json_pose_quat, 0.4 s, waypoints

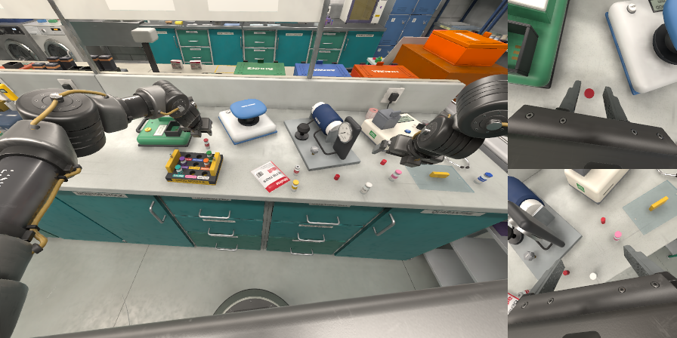R 487 -501 177, 52 -30 -80, -50 -87 0, 110. L 784 149 89, 56 -9 -82, -15 -99 0, 42. Base. Camera 128 -8 581, 65 -6 -76, -10 -100 0
{"right": {"position": [0.487, -0.501, 0.177], "rotation": [0.080, 0.916, -0.245, 0.306], "gripper": 0.110}, "left": {"position": [0.784, 0.149, 0.089], "rotation": [0.025, 0.952, -0.074, 0.298], "gripper": 0.042}, "base": [0.000, 0.000, 0.000]}

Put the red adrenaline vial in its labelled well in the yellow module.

{"left": {"position": [0.783, 0.150, 0.046], "rotation": [0.025, 0.951, -0.074, 0.298], "gripper": 0.034}}
